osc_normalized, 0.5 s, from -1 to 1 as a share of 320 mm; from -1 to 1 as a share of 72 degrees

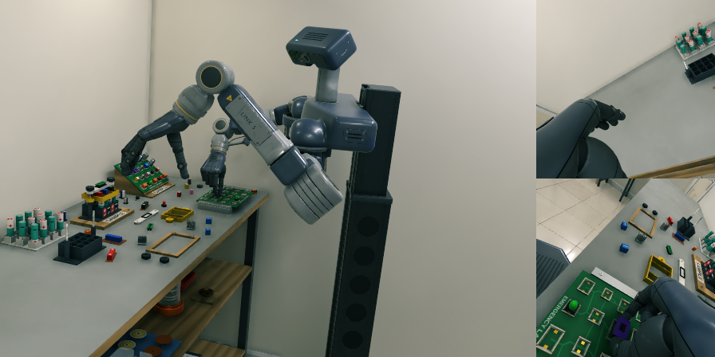R 355 -397 50, -11 0 -99, 26 97 -3, 10, tips 16 30 124, 16 64 125, 6 45 63, -10 43 56, -22 42 51. L 394 427 330, 0 0 -100, -100 0 0, 96, tips 15 12 123, 21 -106 124, 4 -106 125, -13 -107 122, -28 -104 102. Base. Camera 133 1589 650, 2 -97 -26, -100 -5 9

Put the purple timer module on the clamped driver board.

[-0.002, -0.002, -0.026, -0.003, 0.048, -0.009, 1.00, 0.000, 0.000, 0.000, 0.000, 0.000, 0.000, 0.000, 0.000, 0.000, 0.000, 0.000, 0.000, 0.000, 0.000, 0.000, 0.000, 0.000, 0.000, 0.000, 0.000, 0.000, -1.00, 0.000, 0.000, 0.000, 0.000, 0.000, 0.000, 0.000, 0.000, 0.000, 0.000, 0.000, 0.000, 0.000, 0.000, 0.000, 0.000, 0.000, 0.000]
